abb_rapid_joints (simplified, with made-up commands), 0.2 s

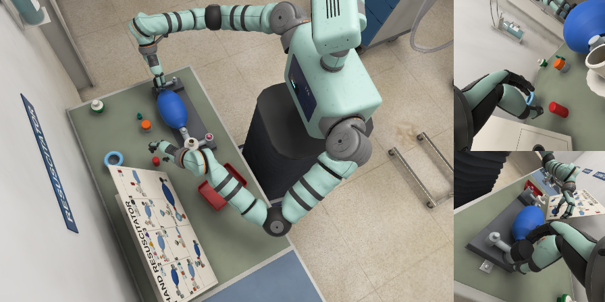R joints 47 49 -15 79 131 -119 -28, 517 -278 93, 0 0 -100, -4 100 0, 53, tips 13 7 105, 20 72 105, 5 72 106. L joints 53 35 -44 99 50 -52 24, 584 21 99, 41 -17 -89, -56 73 -40, 35, tips 13 -16 105, 20 -63 105, 5 -63 105. Torso joints 235. Base. Camera 576 465 1156, -19 -34 -92, -95 30 8
T_ROB_R: MoveAbsJ [46.8,48.5,-15.4,79.5,131.0,-118.9,-27.9], v10, fine, tool0;
T_ROB_R: g_MoveTo 52.6;
T_ROB_R: Set_thumb [13.0,6.5,104.7];
T_ROB_R: Set_index [19.8,71.7,105.2];
T_ROB_R: Set_middle [5.0,71.8,105.6];
T_ROB_L: MoveAbsJ [52.8,35.4,-43.7,99.1,49.7,-52.3,24.2], v10, fine, tool0;
T_ROB_L: g_MoveTo 34.6;
T_ROB_L: Set_thumb [12.8,-15.8,104.6];
T_ROB_L: Set_index [19.7,-62.8,105.4];
T_ROB_L: Set_middle [5.4,-63.2,105.3];
Set_torso [235.4];
Set_base [0.0,0.0,0.0];

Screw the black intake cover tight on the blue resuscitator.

T_ROB_R: MoveAbsJ [54.8,47.4,-23.1,69.6,144.8,-134.3,-37.8], v200, fine, tool0;
T_ROB_R: Set_thumb [13.1,6.6,104.7];
T_ROB_R: Set_middle [5.0,71.6,105.6];
T_ROB_L: MoveAbsJ [52.8,35.4,-43.6,99.3,49.7,-52.4,24.3], v10, fine, tool0;
T_ROB_L: Set_thumb [12.8,-15.6,104.6];
T_ROB_L: Set_index [20.2,-63.0,105.5];
T_ROB_L: Set_middle [5.4,-62.7,105.3];
